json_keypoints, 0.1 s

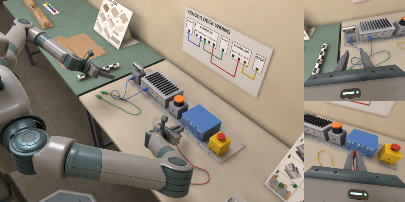R 718 -196 92, 83 25 -50, 29 -96 0, 11. L 611 318 165, 76 1 -65, 1 -100 0, 45. Base. Camera 84 -841 1100, 43 60 -68, 81 -58 -1
{"right": {"points": [618.7, -226.0, 151.5, 713.9, -180.9, 91.8, 722.9, -210.8, 91.8]}, "left": {"points": [519.5, 317.1, 242.5, 611.2, 285.3, 164.8, 610.7, 350.2, 164.8]}, "base": [0.0, 0.0, 0.000]}

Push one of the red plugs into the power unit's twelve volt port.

{"right": {"points": [630.5, -203.6, 153.5, 726.6, -184.1, 83.7, 728.7, -204.4, 83.8]}, "base": [-0.1, 0.0, 0.000]}
